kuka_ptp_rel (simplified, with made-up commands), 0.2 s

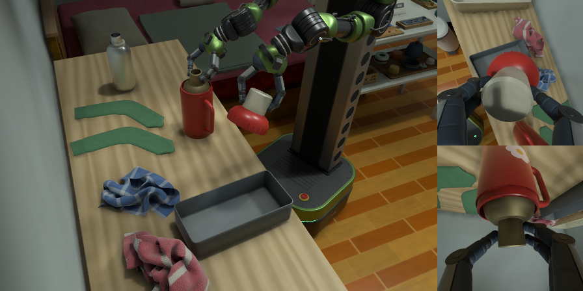R joints -21 -8 97 -57 -63 -44, 568 -142 241, 75 13 -64, -17 99 0, 36, tips 0 -25 145, 12 28 146, -12 28 147. L joints -1 5 104 28 -54 120, 642 189 337, 50 11 -86, 62 -73 27, 57, tips 0 37 145, 12 -37 146, -12 -36 146. Torso joints 823. Base. Camera 1314 738 959, -52 -53 -67, -72 69 0

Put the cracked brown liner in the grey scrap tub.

R: PTP_REL {A1 0.15, A2 -0.22, A3 1.76, A4 0.67, A5 -0.71, A6 -1.52}
R: GRIP(21.2)
R: SET_middle({middle_x 0.0, middle_y -1.3, middle_z -0.2})
L: PTP_REL {A1 0.01, A2 -0.04, A3 0.05, A4 0.00, A5 -0.01, A6 0.00}
L: GRIP(42.0)
